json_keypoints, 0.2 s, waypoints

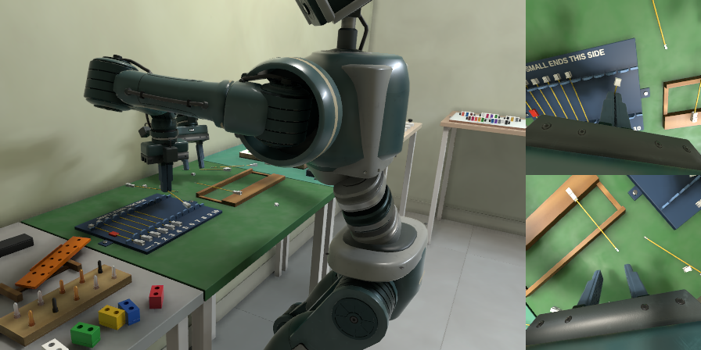R 540 -162 56, -33 18 -93, 46 89 1, 40. L 467 46 60, -1 0 -100, -42 -91 0, 1. Base. Camera -275 868 446, 46 -83 -30, -87 -49 4
{"right": {"points": [579.3, -183.8, 167.0, 526.4, -188.1, 55.4, 553.8, -135.3, 56.2]}, "left": {"points": [468.0, 45.9, 180.0, 462.8, 36.9, 60.0, 471.6, 56.0, 60.0]}, "base": [0.0, 0.0, 0.000]}

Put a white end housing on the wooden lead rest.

{"right": {"points": [588.5, -196.0, 165.2, 560.1, -218.4, 47.0, 573.2, -160.3, 47.9]}, "left": {"points": [476.7, 79.6, 177.0, 474.7, 70.8, 56.9, 478.3, 90.5, 57.1]}, "base": [0.1, 0.0, 0.000]}
